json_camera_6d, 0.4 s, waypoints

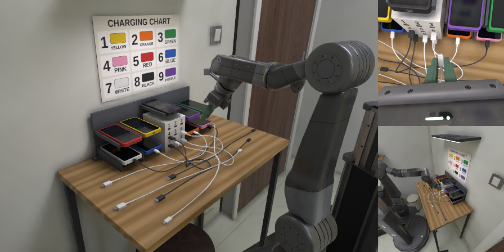R 62 -38 1032, -44 68 59, 52 -34 78, 11. Camera 1384, 2 -91 -41
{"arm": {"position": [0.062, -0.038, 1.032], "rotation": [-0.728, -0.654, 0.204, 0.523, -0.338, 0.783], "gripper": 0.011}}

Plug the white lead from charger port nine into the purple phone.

{"arm": {"position": [0.061, -0.043, 1.094], "rotation": [-0.631, -0.707, 0.319, 0.673, -0.293, 0.679], "gripper": 0.000}}
